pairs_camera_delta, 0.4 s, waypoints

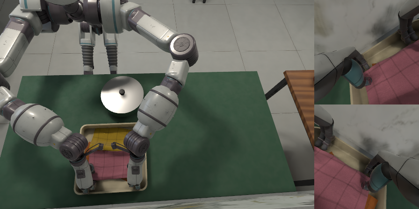R -313 353 944, -5 36 93, 6 93 -36, 31, tips 21 32 153, 30 84 155, 6 83 154. L -111 345 962, -6 36 93, -6 -93 36, 32, tips 21 -32 153, 30 -84 154, 6 -84 154. Base. Camera 1850, 5 -42 -90

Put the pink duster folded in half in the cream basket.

R: position x=-1 y=+4 z=+7 rotation rx=+0.4 ry=+0.1 rz=+0.0 grip=+1 thumb thumb_x=+0 thumb_y=+0 thumb_z=+0 index index_x=+0 index_y=+0 index_z=+0 middle middle_x=+0 middle_y=+2 middle_z=+1 | L: position x=+0 y=+3 z=+5 rotation rx=+0.1 ry=+0.0 rz=+0.0 thumb thumb_x=+0 thumb_y=+0 thumb_z=+0 index index_x=+0 index_y=+0 index_z=+0 middle middle_x=+0 middle_y=+0 middle_z=+0 | base forward=+0 left=+0 turn_left=+0.0
